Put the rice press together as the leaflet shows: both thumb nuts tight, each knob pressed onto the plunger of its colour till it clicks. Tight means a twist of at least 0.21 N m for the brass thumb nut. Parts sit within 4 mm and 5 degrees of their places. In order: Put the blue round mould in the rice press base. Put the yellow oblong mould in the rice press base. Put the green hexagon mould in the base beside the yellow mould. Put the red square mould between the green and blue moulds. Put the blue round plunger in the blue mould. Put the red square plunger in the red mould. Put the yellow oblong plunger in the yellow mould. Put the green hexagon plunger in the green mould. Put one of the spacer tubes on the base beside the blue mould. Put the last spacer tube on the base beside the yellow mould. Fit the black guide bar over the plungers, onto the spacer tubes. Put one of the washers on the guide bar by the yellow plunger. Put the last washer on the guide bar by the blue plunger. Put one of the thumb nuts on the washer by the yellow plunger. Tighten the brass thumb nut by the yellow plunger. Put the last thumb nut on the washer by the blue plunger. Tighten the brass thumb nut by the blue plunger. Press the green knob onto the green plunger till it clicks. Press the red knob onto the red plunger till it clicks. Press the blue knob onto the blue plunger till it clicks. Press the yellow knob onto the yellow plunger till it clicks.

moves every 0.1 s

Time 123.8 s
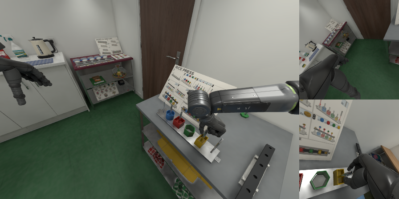C539 R567604315501600499600500504010t515529625i515565625m507542572r490540565l479539558e607530285 L396551320500600500510500401096t515512623i521394624m504394625r487393622l472396602e366552244 E494533

Rl500500501
R501491499m500501502l500500501
R501477499
R502462499500497500500e504483487
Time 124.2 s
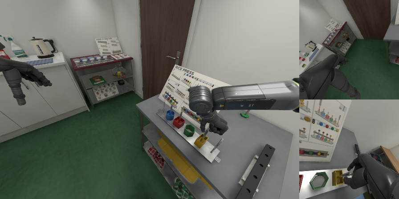C539 R567598315500600499600500505011t515529625i515565625m507543574r490540566l478539559e608528283 L396551320500600500510500401096t515512623i521394624m504394625r487393622l472396602e366552244 E494533

R506451499500491500500e509480479
R516449498500487500500t500498500i500502500
R530454499500487500500
R544468499500489500500i500501500
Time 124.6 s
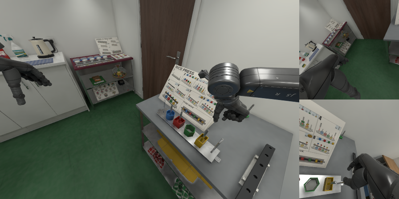C539 R576578315500600499598500522013t515527625i515567625m507543574r490540566l478539559e615523272 L396551320500600500510500401096t515512623i521394624m504394625r487393622l472396602e366552244 E494533

R553482499500491500500
R557493501500493500500
R559498503501494500500
R557500507501494499500
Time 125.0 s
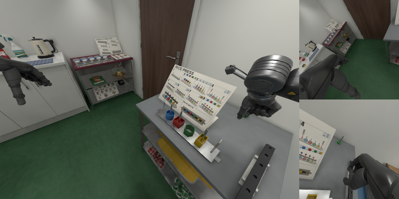C539 R599575316499600499595501532013t515527625i515566625m507543574r490540566l478539559e629536255 L396551320500600500510500401096t515512623i521394624m504394625r487393622l472396602e366552244 E494533

R557501512500494499500
R556500517500494499500
R554500521501494499500
R552500524501493499500
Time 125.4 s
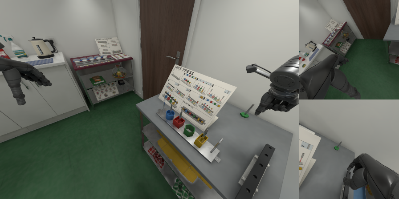C539 R621575324500600499591501541013t515527625i515566625m507543574r490540566l478539559e633547247 L396551320500600500510500401096t515512623i521394624m504394625r487393622l472396602e366552244 E494533

R552500527501493499500
R550500529501493499500
R548499532501494499500
R545499535501494499500
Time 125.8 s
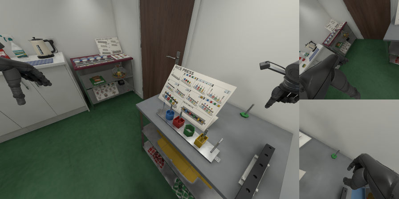C539 R642575336500600499587501549013t515527625i515566625m507543574r490540566l478539559e633547248 L396551320500600500510500401096t515512623i521394624m504394625r487393622l472396602e366552244 E494533

R542499539501494499500
R539500543501494499500
R535500546502494499500
R531506545502493499500
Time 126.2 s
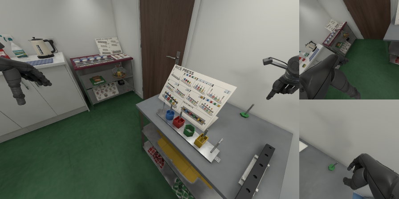C539 R657576352499600498583501556013t515527625i515566625m507543574r490540566l478539559e627540261 L396551320500600500510500401096t515512623i521394624m504394625r487393622l472396602e366552244 E494533

R527515541502492499500
R523526534501490499500
R516538524501488499500
R509543515502488499500
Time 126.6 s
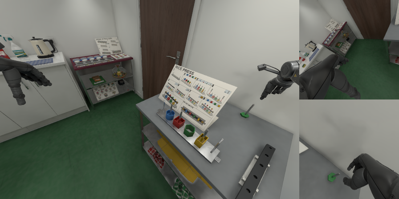C539 R667586365500600498574501567013t515527625i515566625m507543574r490540566l478539559e618542277 L396551320500600500510500401096t515512623i521394624m504394625r487393622l472396602e366552244 E494533

R504537507502492500500
R501526502501496500500
R499512500501498500500
hold
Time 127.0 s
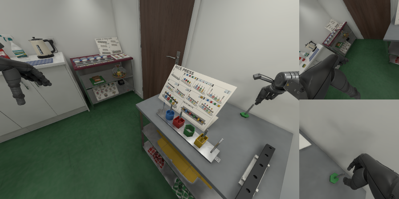C539 R668598367500600500568500573013t515527625i515566625m507543574r490540566l478539559e618548278 L396551320500600500510500401096t515512623i521394624m504394625r487393622l472396602e366552244 E494533

hold
hold
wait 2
R498498499
hold
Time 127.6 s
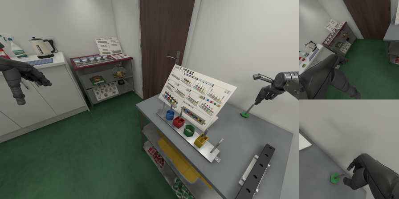C539 R668598367500600500568500573013t515527625i515566625m507543574r490540566l478539559e618548278 L396551320500600500510500401096t515512623i521394624m504394625r487393622l472396602e366552244 E494533

hold
R499498499
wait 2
R499506500
R500514501
R500518501
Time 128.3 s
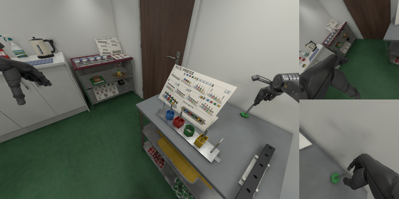C539 R667601368500600500568500573013t515527625i515566625m507543574r490540566l478539559e618550279 L396551320500600500510500401096t515512623i521394624m504394625r487393622l472396602e366552244 E494533

R500516500
R499513499
R499510498
hold
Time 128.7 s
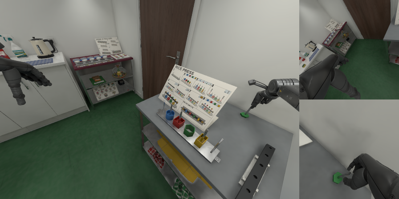C539 R667607368500600500568500573013t515527625i515566625m507543574r490540566l478539559e618552279 L396551320500600500510500401096t515512623i521394624m504394625r487393622l472396602e366552244 E494533

R500501498
hold
Rt500506500i500495500
hold
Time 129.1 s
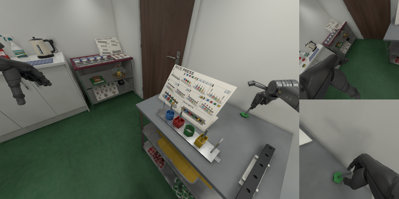C539 R667608368500600500568500573012t515528625i515566626m507543574r490540566l478539559e618553279 L396551320500600500510500401096t515512623i521394624m504394625r487393622l472396602e366552244 E494533

Rt500506500i500494500
Rt500505500i501494500
Rt500505500i501494500
Rt500505500i501494500
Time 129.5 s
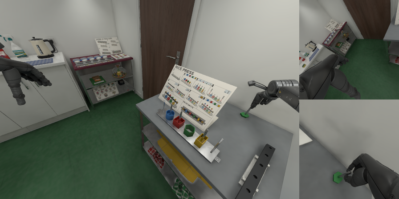C539 R667608368500600500568500573001t515535625i516558626m507543574r490540566l478539559e618553279 L396551320500600500510500401096t515512623i521394624m504394625r487393622l472396602e366552244 E494533

Rt500502499i500497499
Rt501506498i501494498m500500499r500500499l500500499
Rt501508497i501492497m500500497r500500497l501500497
hold
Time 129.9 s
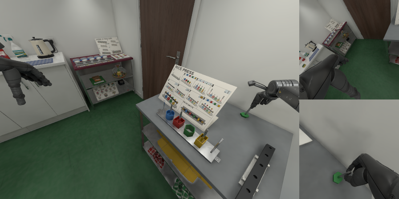C539 R667608368500600500568500573000t515536624i516557626m507543573r490540565l479539558e618553279 L396551320500600500510500401096t515512623i521394624m504394625r487393622l472396602e366552244 E494533

R499494499t500508498m500500497r500500497l501501497
R499488499m500500497r500500497l501501497
R499482499m500500497
R499480499t501508498m500500497r500500497l500500498
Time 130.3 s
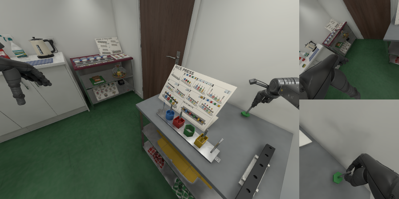C539 R667604368500600500568500573000t515536625i516557626m507544569r491540561l480540554e618551278 L396551320500600500510500401096t515512623i521394624m504394625r487393622l472396602e366552244 E494533

R499483499
R499490499m500500497r499501498l500501499
hold
hold
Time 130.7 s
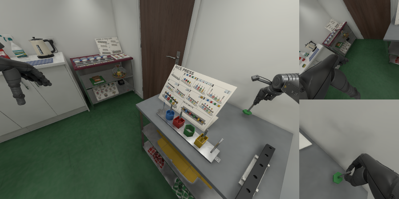C539 R667600368500600500568500573000t515536625i516557626m507544566r490541559l479540553e618549278 L396551320500600500510500401096t515512623i521394624m504394625r487393622l472396602e366552244 E494533

R499486499500502499500m500501499r500501499l500501499
R497472497500503499500
R491460491500504500500
R484457482500505500500e514478475
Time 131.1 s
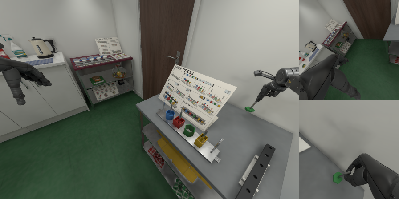C539 R667593367500600500570500571000t515536625i516557626m507545565r490542558l479541552e619545276 L396551320500600500510500401096t515512623i521394624m504394625r487393622l472396602e366552244 E494533

R476464475e520484463
R470476469500502500500e522495460
R465488465500502501500e521506458
R461494463
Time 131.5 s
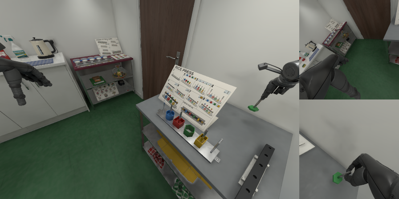C538 R655581355501600501574499568000t515536625i516557626m507545565r490542558l479541552e628542260 L396551320500600500510500401096t515512623i521394624m504394625r487393622l472396602e366552244 E494533

R458499463499501501500
R456499466499501501500
R453499469499502501500
R452499472
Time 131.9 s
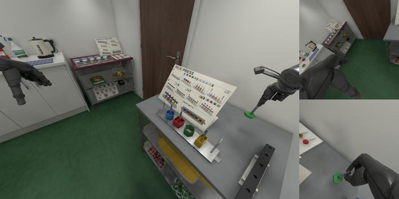C539 R637580341500600501575499566000t515536625i516557626m507545565r490542558l479541552e633549248 L396551320500600500510500401096t515512623i521394624m504394625r487393622l472396602e366552244 E494533

R450499477499501500500
R448499480499501500500
R448500482499502501500
R447500483
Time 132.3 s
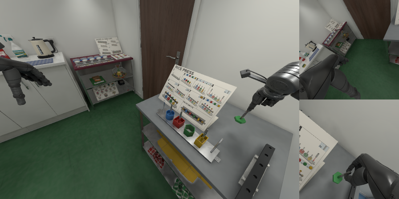C539 R616580332501600502577498564000t515536625i516557626m507545565r490542558l479541552e633549247 L396551320500600500510500401096t515512623i521394624m504394625r487393622l472396602e366552244 E494533

R446500485499501501500e494483514
R445499487499501500500
R445499492499502500500
R444500496
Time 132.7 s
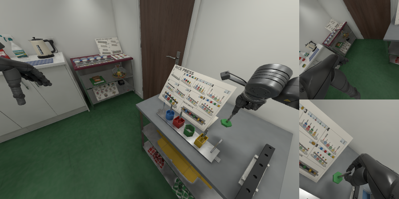C539 R594580327501600502578498562000t515536625i516557626m507545565r490542558l479541552e630542255 L396551320500600500510500401096t515512623i521394624m504394625r487393622l472396602e366552245 E494533

R444500500499501501500
R445500503500501501500e471471539
R446500506500501501500
R446499507500501501500
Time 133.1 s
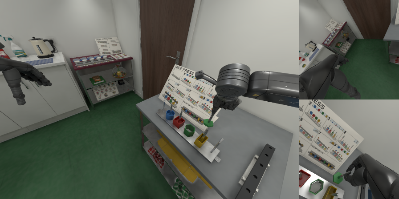C539 R571580328501600501579499561000t515536625i516557626m507545565r490542558l479541552e619530271 L396551320500600500510500401096t515512623i521394624m504394625r487393622l472396602e366552244 E494533

R454509505500502501500
R465522503500502500500
R481527502500502500500 L501499499
R493524501500501501500
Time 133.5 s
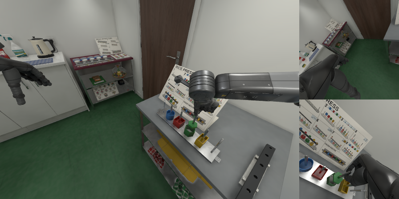C539 R556588330501600501581498559000t515536625i516557626m507545565r490542558l479541552e607527284 L396551320500600500510500401096t515512623i521394624m504394625r487393622l472396602e367552244 E494533

R500515499
hold
hold
R501499499
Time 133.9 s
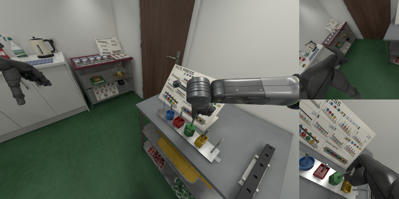C539 R556592330500600501581499558000t515536625i516557626m507545565r490542558l479541552e606529285 L396551320500600500510500401096t515512623i521394624m504394625r487393622l472396602e366552244 E494533

hold
hold
hold
R502499499
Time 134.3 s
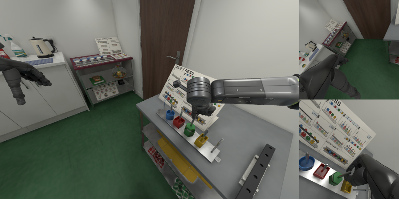C539 R556592330500600501581499558000t515536625i516557626m507545565r490542558l479541552e607529285 L396551320500600500510500401096t515512623i521394624m504394625r487393622l472396602e366552244 E494533

hold
hold
hold
R501503499
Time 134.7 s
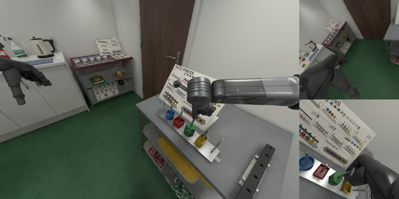C539 R556592330500600501581499558000t515536625i516557626m507545565r490542558l479541552e607529284 L396551320500600500510500401096t515512623i521394624m504394625r487393622l472396602e366552244 E494533

R501508499500501500500e498500502
R501512499
R501514499
R501516499
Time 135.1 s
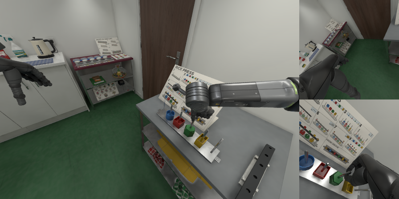C539 R556597330500600501582499558000t515536625i516557626m507545565r490542558l479541552e606531286 L396551320500600500510500401096t515512623i521394624m504394625r487393622l472396602e366552244 E494533

R501516499
R501514499
R500510499
R500505499
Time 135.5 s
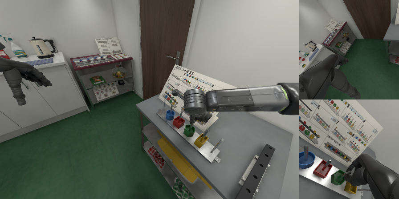C539 R556603330500600501582499558000t515536625i516557626m507545565r490542558l479541552e606534287 L396551320500600500510500401096t515512623i521394624m504394625r487393622l472396602e366552244 E494533

hold
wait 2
R501500499t501504499i501496499
Rt499500500i500500501
Rt500499500i500501500
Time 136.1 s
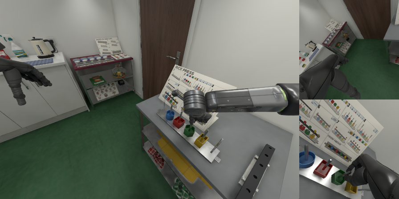C539 R556604330500600501582499558001t515536625i516558627m507545565r490542558l479541552e606534287 L396551320500600500510500401096t515512623i521394624m504394625r487393622l472396602e366552244 E494533

Rt500498500i500501499
Rt500498500i499502499
Rt500497500i499503500
Rt500494500i499507500m500499503r500500502l500499502
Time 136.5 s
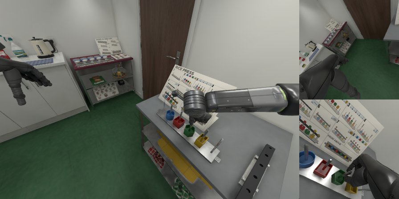C539 R556604330500600501582499558004t514533625i516560626m507545565r490542558l479541552e606534287 L396551320500600500510500401096t515512623i521394624m504394625r487393622l472396602e366552244 E494533

Rm500499505l500500503
Rm499501504r500499506l500500504
Rm499501504l500500503
Rm500500502r500499504
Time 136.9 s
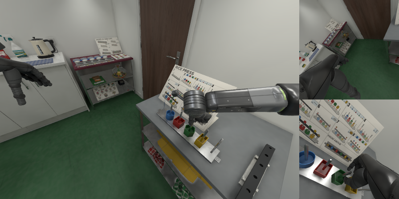C539 R556604330500600501582499558012t514528625i515566626m506545571r490541564l478541556e606534287 L396551320500600500510500401096t515512623i521394624m504394625r487393622l472396602e366552244 E494533

Rm500500502r500500502l500500502
Rm500500502r500500502
Rl500499501
Rm500500502
hold
Rm500499501l501499501
Rm500499501
Li499500500m500507500r500502500
Rl500500501 Li497500500m500533494r500520501l501508504
